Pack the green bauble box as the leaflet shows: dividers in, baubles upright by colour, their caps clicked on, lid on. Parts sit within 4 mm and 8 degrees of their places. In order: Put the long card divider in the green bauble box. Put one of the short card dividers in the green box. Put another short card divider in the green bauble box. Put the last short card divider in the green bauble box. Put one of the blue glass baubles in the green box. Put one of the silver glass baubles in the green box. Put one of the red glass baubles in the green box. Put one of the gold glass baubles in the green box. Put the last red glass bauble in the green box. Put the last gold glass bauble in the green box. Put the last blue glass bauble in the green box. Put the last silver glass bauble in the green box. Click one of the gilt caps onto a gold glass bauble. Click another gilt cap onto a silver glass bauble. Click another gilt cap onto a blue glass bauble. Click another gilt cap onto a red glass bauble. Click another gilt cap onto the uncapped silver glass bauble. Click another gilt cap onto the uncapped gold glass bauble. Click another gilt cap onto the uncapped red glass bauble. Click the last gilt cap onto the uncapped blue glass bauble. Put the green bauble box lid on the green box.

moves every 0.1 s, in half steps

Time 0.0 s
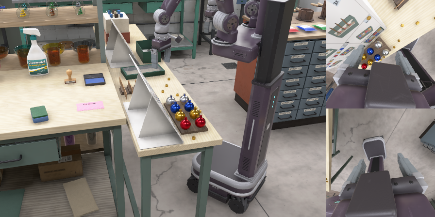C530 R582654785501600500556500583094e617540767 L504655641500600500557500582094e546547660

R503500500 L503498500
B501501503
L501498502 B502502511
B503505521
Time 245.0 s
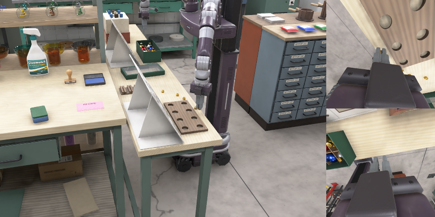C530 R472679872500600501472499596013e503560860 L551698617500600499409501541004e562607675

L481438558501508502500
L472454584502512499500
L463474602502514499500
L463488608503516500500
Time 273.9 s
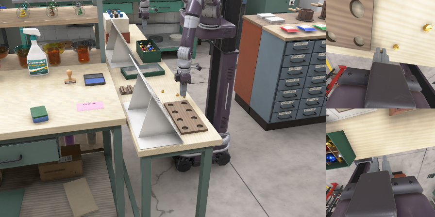C530 R472679872500600501472499596013e503560860 L533700652500600499473501596004e548586687

L484456555
L473474589
L469484602
L467486604
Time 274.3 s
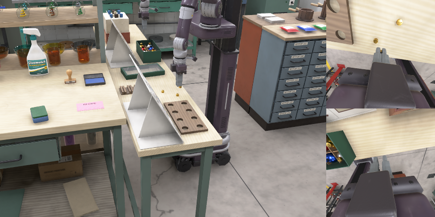C530 R472679873501600501472499596013e503560860 L527695670501600499473501596004e543576695

L467486604
L470486604
L470486604
L469486605
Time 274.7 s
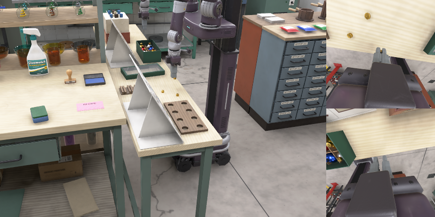C530 R472679873500600501472499596013e503560860 L520692692501600499473501596004e536570707

L467486607
L467486604
L469486602
L469486602
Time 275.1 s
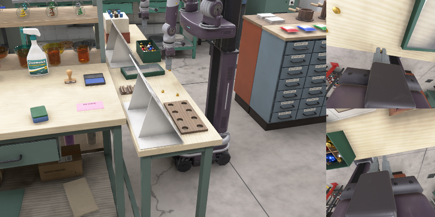C530 R472679873501600501472499596013e503560860 L513689714501600499473501596004e529565722

L469488605
L470488604
L467488604
L469488602
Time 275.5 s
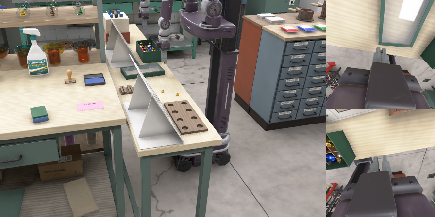C530 R472679873500600501472499596013e503560860 L506687736501600499473501596004e524563739

L469486602
L469486605
L467488604
L467488604
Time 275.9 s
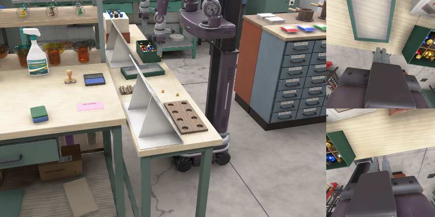C530 R472679873500600501472499596013e503560860 L500684759500600499473501596004e522562755

L467490604
L466490605
L467492604
L469494605
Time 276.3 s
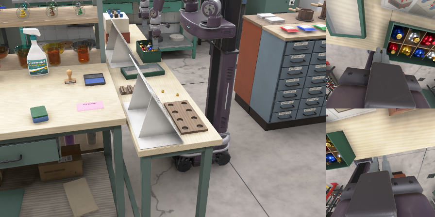C530 R472679873500600501472499596013e503560860 L493682781500600499473501596004e522563769

L469496602501500502500
L471498598
L475498582
L481498564
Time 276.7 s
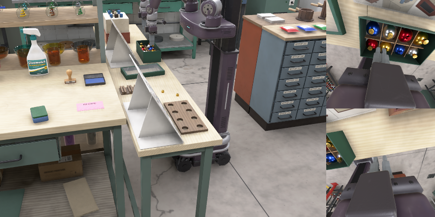C530 R472679873500600501472500596013e503560860 L487682800500600499473501596004e521567781

L488498539
L496500519
L499498508
hold
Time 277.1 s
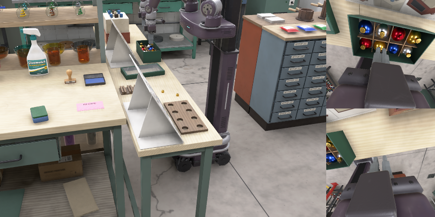C530 R472679873501600501472500596013e503560860 L485682805500600500473500596004e521569784

hold
L502500499
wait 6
L503498497
hold
hold
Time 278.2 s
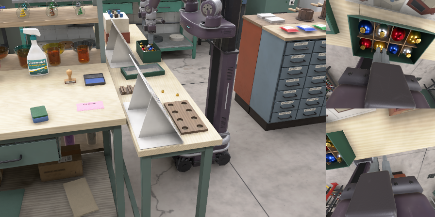C530 R472679873501600501472500596013e503560860 L485682804500600500473500596004e521569784

L503498497
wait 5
L507506496
L513514497
L513518497
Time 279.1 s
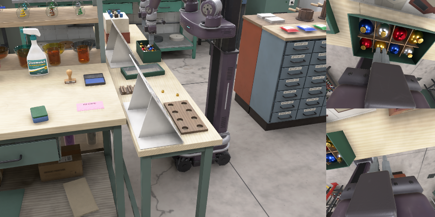C530 R472679873501600501472500596013e503560860 L487684804500600500473500596004e520570784

L510520499
L507522499
L504522499
hold
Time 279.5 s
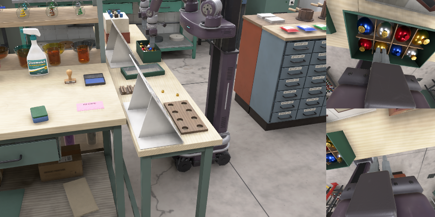C530 R472679873501600501472500596013e503560860 L488689804500600500473500596004e519573785

L502502499
hold
hold
L503502500
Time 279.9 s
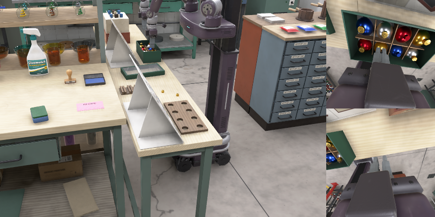C530 R472679873501600501472500596013e503560860 L488689804500600500473500596004e519573785

L504504502
L504508502
L504510502
L503514500
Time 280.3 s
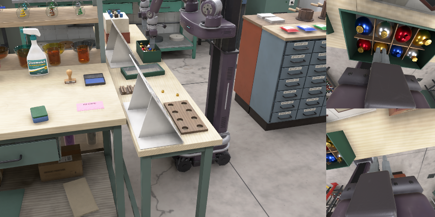C530 R472679873500600501472500596013e503560860 L488690805500600500473500596004e519574786

L503518500
hold
hold
L504508499
L504502499500500500510
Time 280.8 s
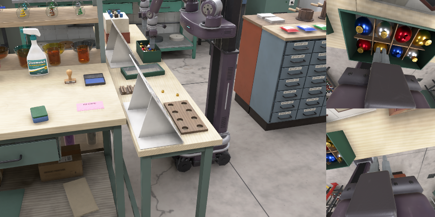C530 R472679873500600501472500596013e503561860 L488690805500600500473500596004e519575786

L504500499500500500509
hold
hold
L503500497
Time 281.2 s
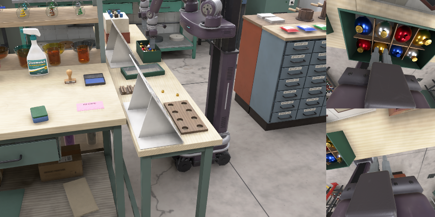C530 R472679873501600501472500596013e503560860 L488690805500600500473500596013e519574786

hold
hold
L502482499
L503464495
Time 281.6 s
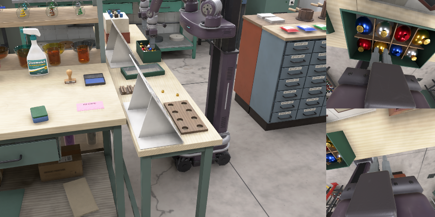C530 R472679873501600501472500596013e503560860 L488688805500600500473500596013e519573786

L510448471
L517444443
L525462416
L531486398
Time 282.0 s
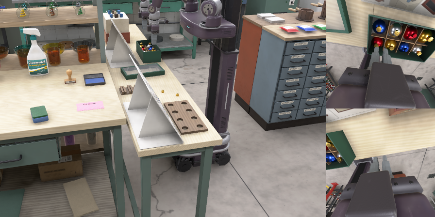C530 R472679873501600500472500596013e503560860 L491679791500600500473500596013e523563778

L533498391
L533502391499500498500
L535504389
L535508387
